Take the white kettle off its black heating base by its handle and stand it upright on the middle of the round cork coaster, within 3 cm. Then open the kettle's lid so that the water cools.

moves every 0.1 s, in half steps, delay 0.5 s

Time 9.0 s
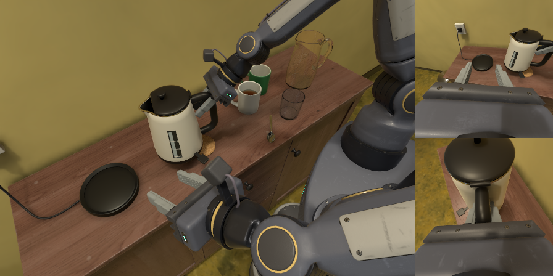C550 R487625380432570479472501596024e585533398 L477596304428541556567517572055e584525268

R506518503 L520536537498494487500e466494520
R501510499 L521528530498496490500
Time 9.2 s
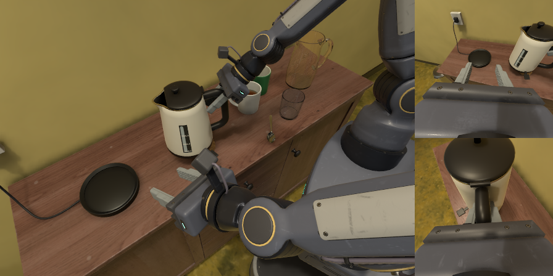C550 R495626384430570483477501597024e592532402 L476603310430548553565513574055e577525265

R500504497 L520524526498496493500
R500502497 L520522526498496493500
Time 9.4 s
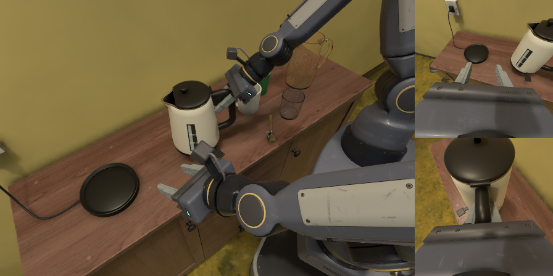C550 R500629386430570485480501598024e596533406 L477609315432554550564510576055e571524263

R501504499499500507500 L521522527500498492500
R501504499 L526524531500498492500
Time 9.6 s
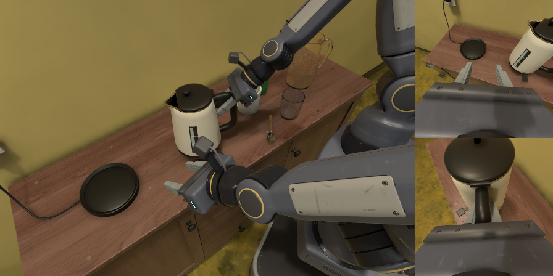C550 R501633387430570485481501598024e595536412 L479614320434558547562508578055e567524265

R501502499 L530528535500496492500
R503502500 L534530539498496490500
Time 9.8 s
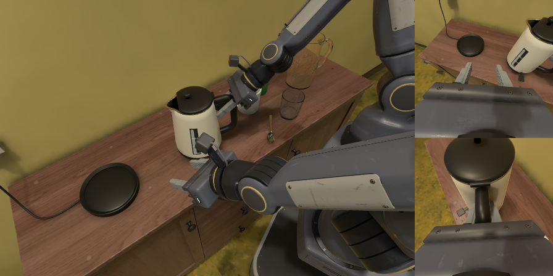C550 R501635387430570485480501598024e594538414 L481617323435560546561506579055e564523267

R501504499 L536530538499496489500
R501504499499500507500 L533526532498496490500
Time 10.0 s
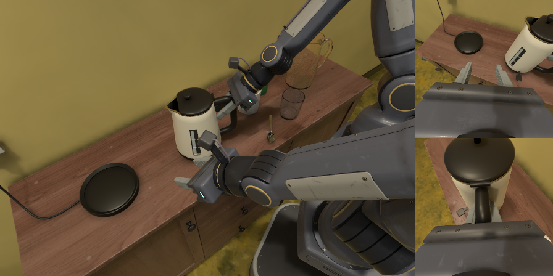C550 R501636387430570485481501598024e593539416 L483620326436563544560505580055e562523270

R501498499e494504497 L527520524498498493500
R500502497501500499528e492494488 L518512516498500496500
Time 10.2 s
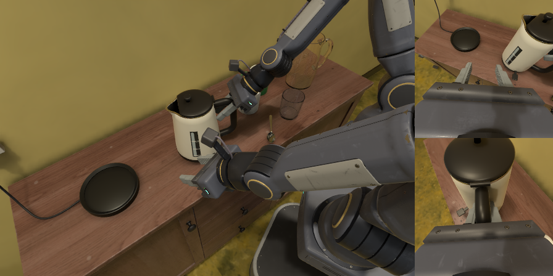C550 R501638387430570485480501598024e592541418 L485623329437565543559504580055e561522275

Re496502499 L509506505500500497500
hold
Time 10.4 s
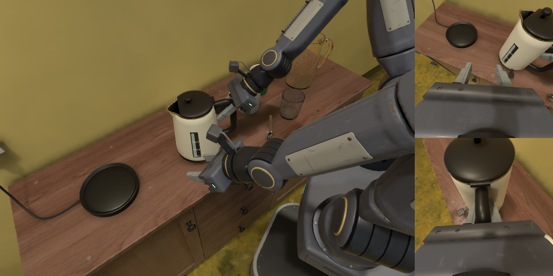C550 R501639387430570485480501598024e592542419 L489626333439567542558502581055e562521284

hold
hold
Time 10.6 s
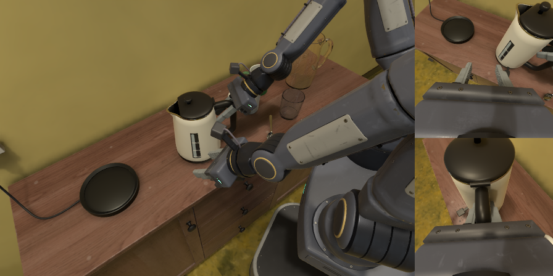C550 R501640387429568486481500598024e591544422 L492629336441570540557501582055e563521292

hold
hold
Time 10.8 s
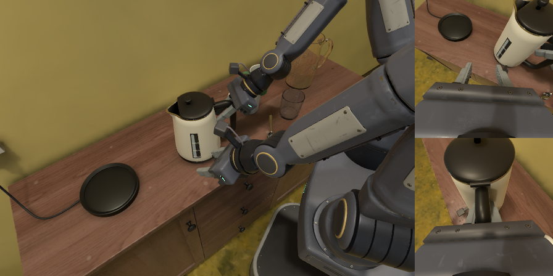C550 R500639387430570486480500598024e590542419 L494630338442571540557500582055e564522296

hold
L501498499
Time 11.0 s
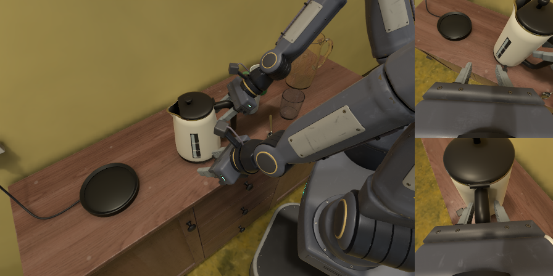C550 R500640387429569486480500598052e590543420 L494631338442571540557500582055e564522297

hold
hold
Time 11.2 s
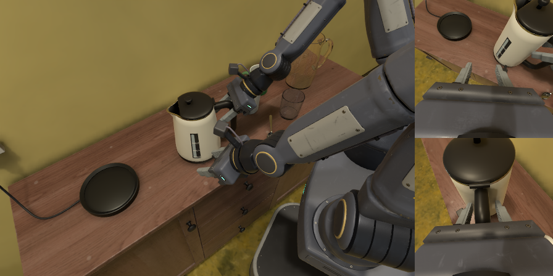C550 R500640387429569486480500598052e590543420 L494631338442571540557500582055e564522297

R501500499 L503496497
hold
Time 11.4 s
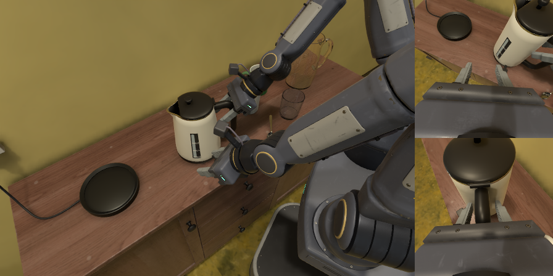C550 R500640387429569486480500598052e590543420 L494631338442571540557500582055e564522296

hold
hold
